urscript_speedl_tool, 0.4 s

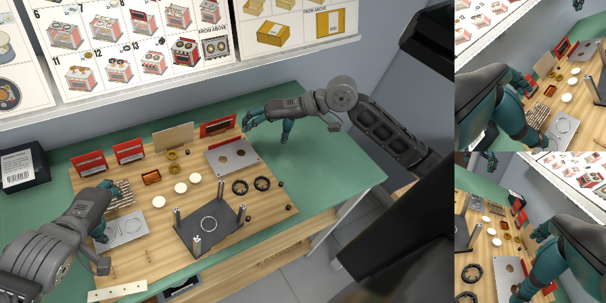R 156 601 538, -26 96 3, -96 -26 12, 96, tips 15 -12 123, 23 106 124, 6 106 125, -10 40 66. L -202 607 281, 2 97 25, -8 25 -97, 82, tips 15 2 124, 23 -92 125, 6 -96 125, -10 -40 66. Base. Camera 798, 7 79 61, 100 -9 0

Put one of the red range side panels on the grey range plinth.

speedl(in_tool([0.000, 0.000, 0.000, 0.00, 0.00, 0.00]), a=5) # right
rq_move(0) # right
set_thumb([0.000, 0.000, 0.000]) # right
set_index([0.000, 0.000, 0.000]) # right
set_middle([0.000, 0.000, 0.000]) # right
set_ring([0.000, 0.000, 0.000]) # right
speedl(in_tool([-0.109, -0.140, 0.093, -0.15, -0.06, -0.46]), a=5) # left
rq_move(130) # left
set_thumb([0.000, -0.041, 0.002]) # left
set_index([0.002, 0.040, 0.000]) # left
set_middle([0.000, 0.041, 0.000]) # left
set_ring([0.000, 0.000, 0.000]) # left
set_base([0.000, 0.000, 0.000])
